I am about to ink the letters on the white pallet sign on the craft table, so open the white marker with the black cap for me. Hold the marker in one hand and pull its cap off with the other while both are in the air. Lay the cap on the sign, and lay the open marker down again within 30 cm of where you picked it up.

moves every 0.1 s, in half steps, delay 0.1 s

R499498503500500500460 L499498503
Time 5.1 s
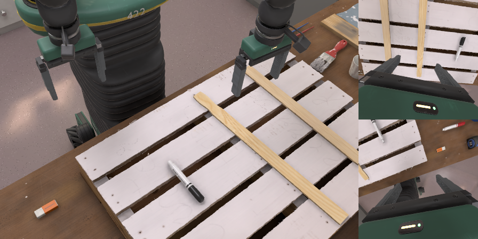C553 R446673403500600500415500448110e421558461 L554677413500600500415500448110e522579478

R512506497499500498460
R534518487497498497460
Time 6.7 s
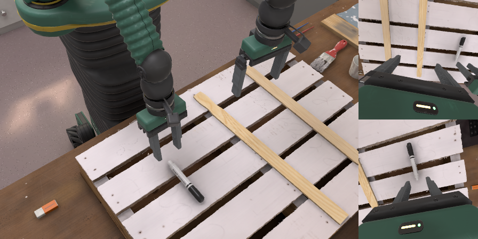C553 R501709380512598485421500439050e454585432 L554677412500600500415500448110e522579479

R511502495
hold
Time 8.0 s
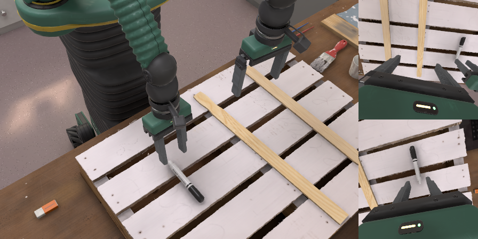C553 R504710379513598483421500438050e456587431 L554677413500600500415500448110e522579479

R503518492
R506540484
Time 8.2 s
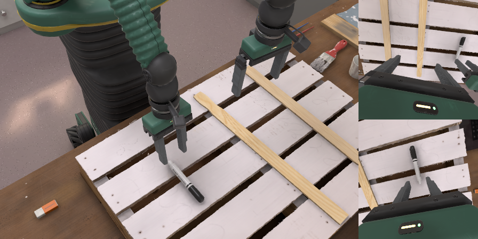C553 R504710379513598483421500438050e456587431 L554677413500600500415500448110e522579479

R506550484
R506546489
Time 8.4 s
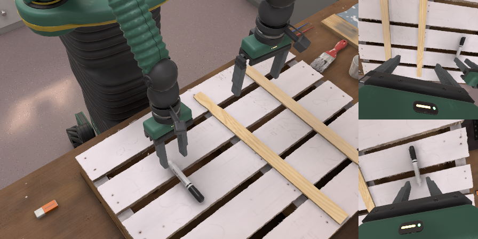C553 R504714378512598484421500438050e458591429 L554676413500600500415500448110e522579479

R502534495
R500520500499498498460
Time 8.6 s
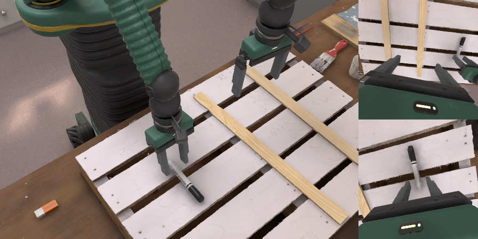C553 R505720376512598484421500438050e460596427 L554677412500600500415500448110e522579479

R499510503499498498460
R499504503500500500460
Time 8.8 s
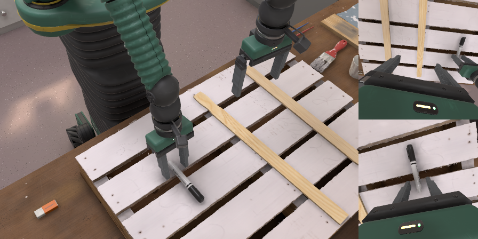C553 R505722376513598484422500438044e460598426 L554677412500600500415500448110e522579479

R498500501500500500470
hold
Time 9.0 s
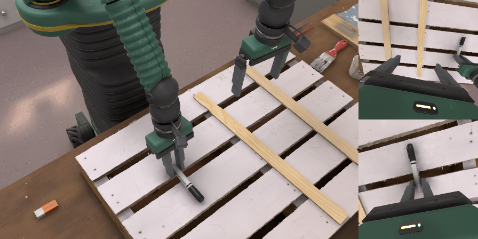C553 R505723376513598484422500438016e460598426 L554677413500600500415500448110e522579479

hold
hold
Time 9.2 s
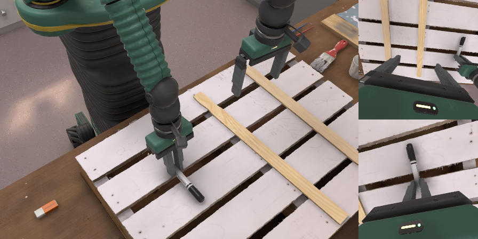C553 R505723376513598484422500438015e460598425 L554677413500600500415500448110e522579479

hold
R498480505500496500500 L488504503501490502460
R497464512500490500500 L477514502502480504460
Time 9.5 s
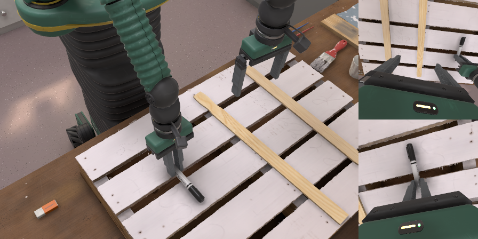C553 R505723376513598484422500437015e460598425 L554677413500600500415500447110e522579479

R496458520500480500500 L464522503502472505460
R494464525500470500500 L458524504505466506460
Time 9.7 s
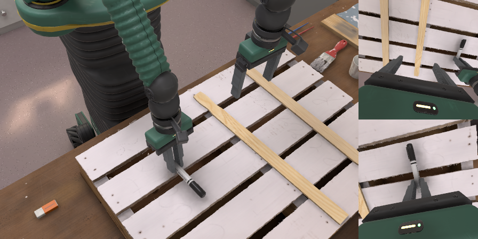C553 R505719377514598484425500434015e459595426 L551679412498600501420499440089e522579478

R492468532500466500500 L456526505505462506468
R489472540500466500500 L455528503503462507500
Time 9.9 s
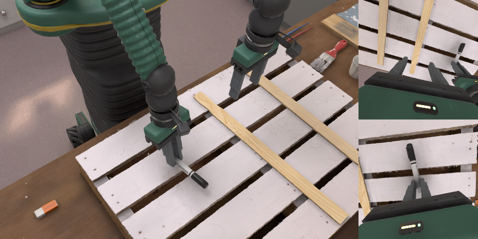C553 R505715380516598486434500425015e456592427 L546682413495600503429498430060e520580476

R489474549500466500500 L455528503504462509500
R486476557500466500500 L457528502506462508500
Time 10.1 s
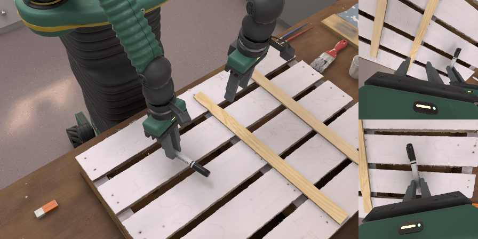C553 R504713384517598488444500417015e453588427 L541686413492600503440498420050e519581475

R485478564500466500500 L457528502505462506500
R482482572501466502500 L457528502503462507500
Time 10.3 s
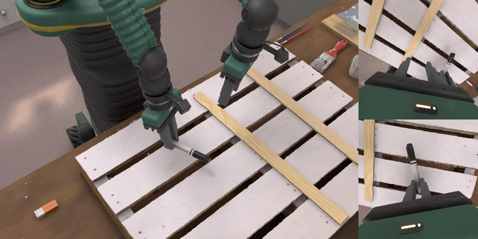C553 R502710391519598490455499411015e450585429 L537689413489599504452498412050e518582474

R482486581503466501500 L455528503503462507500
R479488584502466499500 L458526504503464507500
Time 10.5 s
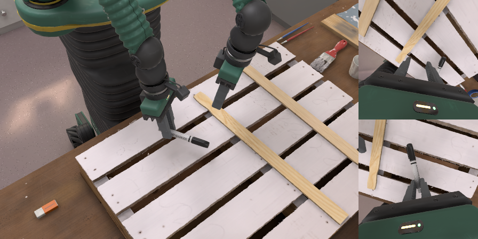C553 R500709399520598492467499406015e447581431 L532692413485599504465498406050e517583472

R481492579502470499500 L463522501503468507500
R483494569501476502500 L470518502502474505500
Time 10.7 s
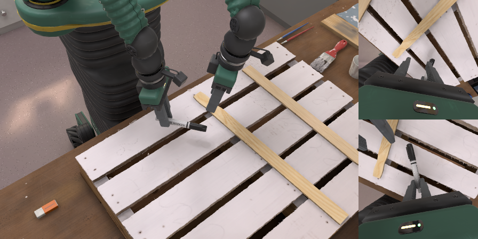C553 R498708407521598495479500402015e445578433 L528695413482598503478499402050e516584471

R488496547501484502500 L481510502502484504500
R494496525500492500500 L490504502501492502500
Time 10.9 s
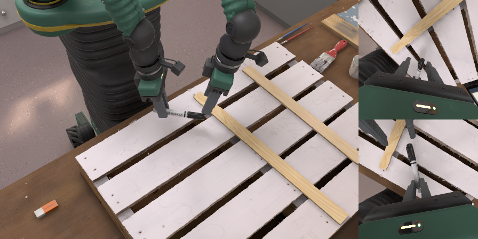C553 R496708414521598497487499401015e444576435 L525697413480598503487500401050e515584471

R499498512
L498498501500498500500
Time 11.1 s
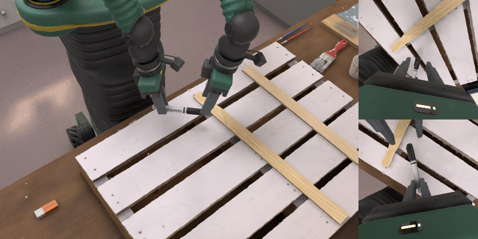C553 R496708416521598497489499401015e444575436 L524698413480598502489500401050e515584470

hold
L499498503
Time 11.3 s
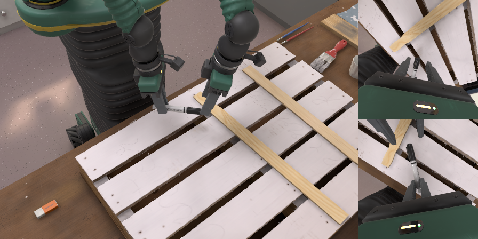C553 R496708416521598497489500401015e444575436 L524698413480598502490500401050e515584470

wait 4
L499496503
L499494503
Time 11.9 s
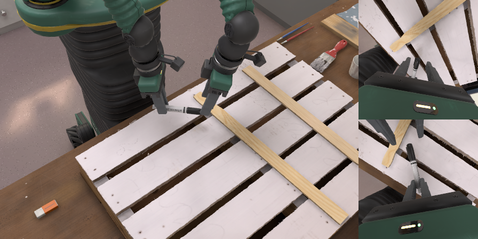C553 R496708416521598497489500401015e444575436 L524698413480598502490500401050e515584470

hold
L499496503
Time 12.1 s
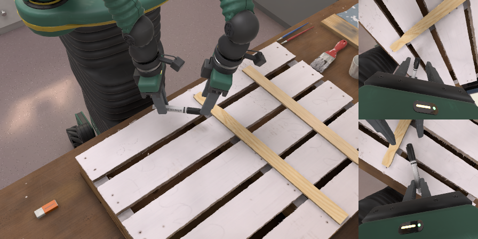C553 R496708416521598497489500401015e444575436 L524698413480598502490500401050e515584471

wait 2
L483510506
L468524506
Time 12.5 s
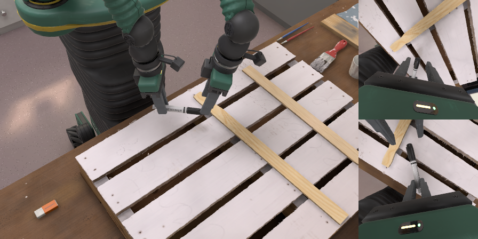C553 R496708416521598497489500401015e444575436 L524698413480598502490500401050e515584471

L469534505500502500500
L480536505
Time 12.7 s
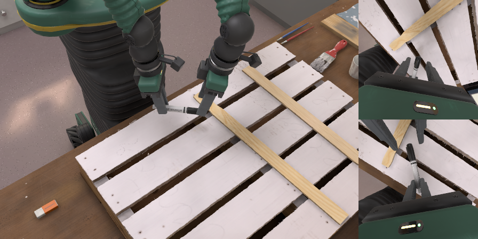C553 R496708416521598497489500401015e444575436 L521700413480598502490500401050e514585470

L488528503
L495518502498500501460
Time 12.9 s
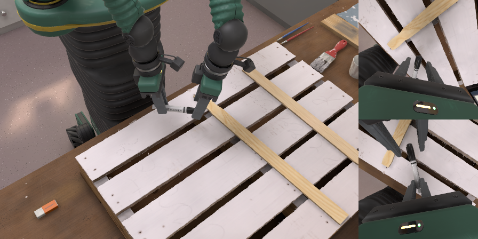C553 R496708416521598497489500401015e444575436 L519705414480598503489500401050e514586468

L498508501498500501460
L499502503500500500460
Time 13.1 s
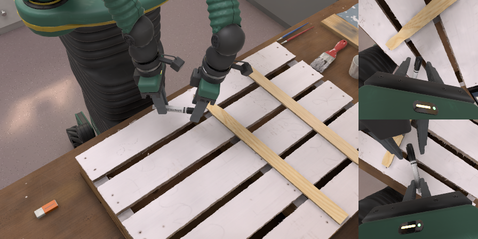C553 R496708416521598497489500401015e444575436 L518707414480598503489500401046e514587468

L499500503500500500469
hold
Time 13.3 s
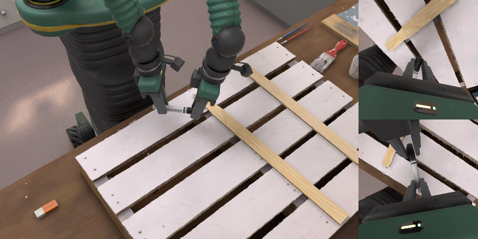C553 R496708416521598497489500401015e444575436 L518708414479598503489500401021e514588467

hold
hold
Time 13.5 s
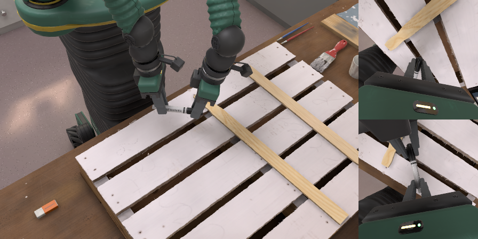C553 R496708416521598497489500401015e444575436 L518708414479598503489500401020e514588467

R499496503
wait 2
R497496503 L504498500
R493496503 L509498500
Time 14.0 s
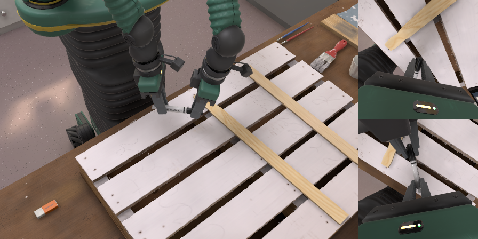C553 R496708416521598497489500401015e444575436 L518708414479598503489500401020e514588467

R485496505 L517498499
R478496505 L526498499
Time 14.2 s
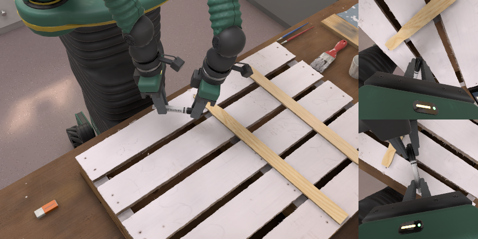C553 R496708416521598497489499401015e444575436 L518708414478598503488500401020e514588467

R470498507 L537498499
R476496504 L526498499
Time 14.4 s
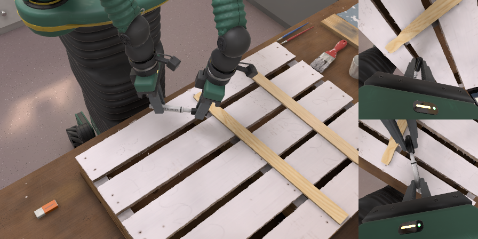C553 R493708416521598497489500401015e443574436 L522708413479598502489500401020e516589467

R477498504 L526496499
R479498503 L522496499
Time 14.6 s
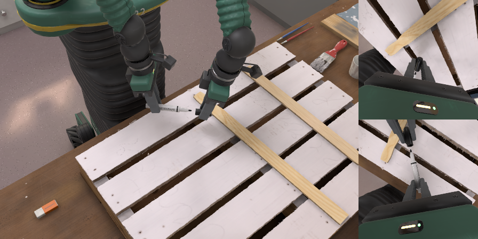C553 R491708417521598497489500401015e441573436 L525708413479598502489500401020e517590467

R488498503 L513498501
hold
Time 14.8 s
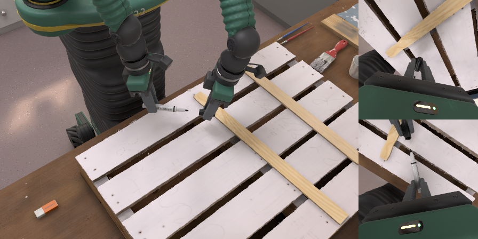C553 R489708417521598497489500401015e440573436 L527708413479598502489500401020e518590467

hold
hold
R498502501 L495510489
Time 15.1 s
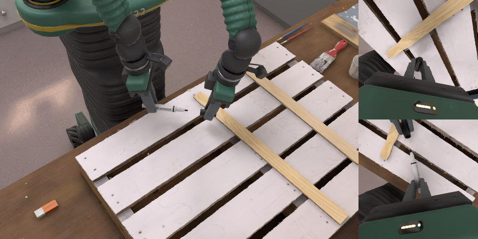C553 R489708417521598497489500401015e440573436 L527708413479598502489500401020e518590467

R498508501 L494524476
R500514500 L493544475
